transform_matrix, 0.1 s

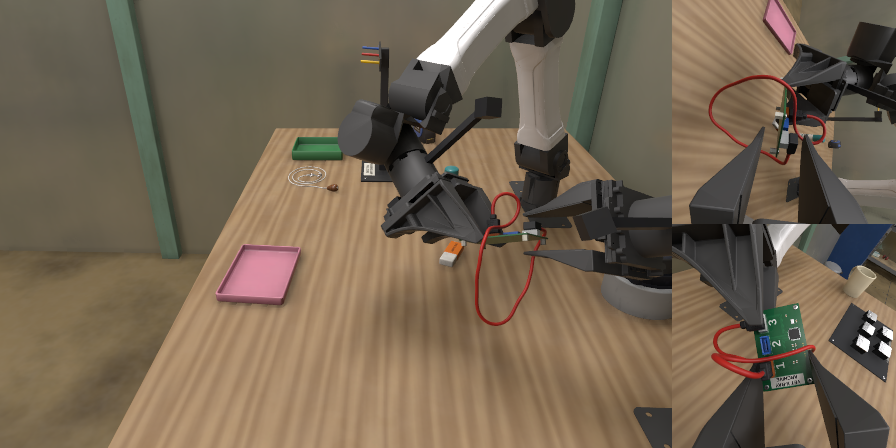R 249 101 158, -39 79 -47, 67 59 45, 49. L 203 121 172, 61 -61 -50, -2 -64 77, 40. Camera 379 618 455, 7 -87 -48, -100 -7 -2
right matrix: -0.637 0.667 -0.386 0.249 0.142 0.594 0.792 0.101 0.757 0.449 -0.474 0.158; gripper: 0.049
left matrix: 0.789 -0.023 0.614 0.203 0.458 -0.644 -0.613 0.121 0.409 0.765 -0.497 0.172; gripper: 0.040

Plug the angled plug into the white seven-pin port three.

right matrix: -0.637 0.667 -0.386 0.249 0.142 0.593 0.792 0.101 0.758 0.450 -0.473 0.158; gripper: 0.039
left matrix: 0.789 -0.020 0.615 0.203 0.461 -0.642 -0.613 0.122 0.406 0.767 -0.497 0.172
